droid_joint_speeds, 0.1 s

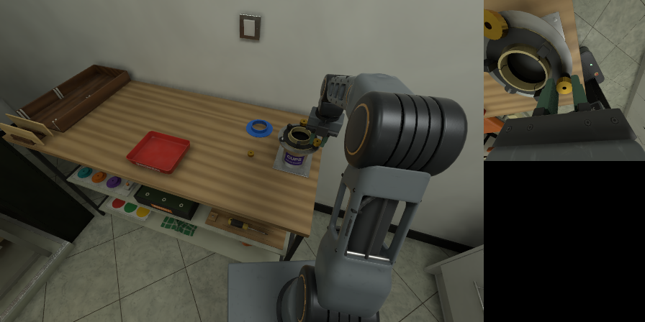R joints 13 22 96 -1 61 -168, 517 -106 165, 2 -1 -100, -42 -91 0, 25. Torso joints 477. Base. Head -2 50. Camera 17 164 661, 64 -2 -77, -4 -100 0

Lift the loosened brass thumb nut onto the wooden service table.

[-0.01, -0.15, -0.09, 0.00, 0.23, 0.14, 0.84, 0.000, 0.000, 0.000, 0.00, 0.00, 0.00]
